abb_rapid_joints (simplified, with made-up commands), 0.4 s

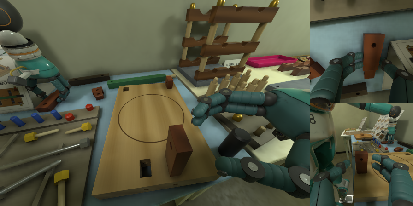R joints 28 71 -51 124 145 -37 -9, 270 -76 124, -9 97 -22, 99 10 3, 51, tips 0 -35 145, 12 33 146, -12 33 146. L joints 65 67 -70 92 75 -72 -44, 497 348 17, 9 8 -99, -10 99 7, 34, tips 0 49 146, 12 -3 144, -12 -1 141. Torso joints 480. Base. Head 0 40. Camera 193 0 244, 77 0 -64, 0 -100 0
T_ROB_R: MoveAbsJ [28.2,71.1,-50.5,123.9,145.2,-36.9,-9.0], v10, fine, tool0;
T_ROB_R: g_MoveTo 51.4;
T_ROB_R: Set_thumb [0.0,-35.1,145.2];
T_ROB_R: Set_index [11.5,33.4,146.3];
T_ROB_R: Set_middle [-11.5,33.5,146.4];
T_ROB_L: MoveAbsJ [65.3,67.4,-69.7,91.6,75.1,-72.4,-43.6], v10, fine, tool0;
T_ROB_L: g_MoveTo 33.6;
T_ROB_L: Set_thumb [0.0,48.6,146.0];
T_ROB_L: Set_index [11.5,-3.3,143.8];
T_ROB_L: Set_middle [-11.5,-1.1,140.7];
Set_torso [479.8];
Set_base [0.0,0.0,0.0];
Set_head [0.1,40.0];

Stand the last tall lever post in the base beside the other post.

T_ROB_R: g_MoveTo 51.7;
T_ROB_R: Set_thumb [0.0,-35.0,145.3];
T_ROB_R: Set_index [11.5,33.6,146.3];
T_ROB_R: Set_middle [-11.5,33.9,146.3];
T_ROB_L: g_MoveTo 17.3;
T_ROB_L: Set_thumb [0.0,19.4,141.8];
T_ROB_L: Set_index [11.5,7.3,135.7];
T_ROB_L: Set_middle [-11.5,25.7,117.5];
Set_base [-0.1,0.2,0.0];
Set_head [0.1,39.9];
